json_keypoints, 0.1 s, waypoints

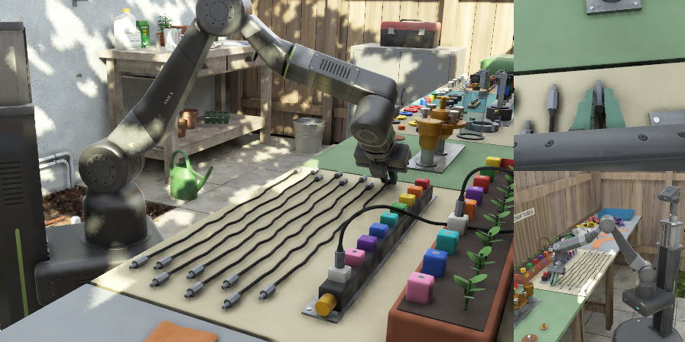R 641 -261 22, 56 43 -71, 62 -79 1, 12. Base. Camera -136 -1300 405, 38 88 -28, 92 -39 1
{"arm": {"points": [574.3, -312.7, 106.8, 631.2, -248.1, 21.8, 651.0, -273.1, 22.0]}, "base": [0.0, 0.0, 0.000]}

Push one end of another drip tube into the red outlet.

{"arm": {"points": [571.4, -321.3, 133.1, 631.5, -261.6, 47.5, 643.9, -277.2, 47.6]}, "base": [0.1, 0.1, 0.000]}
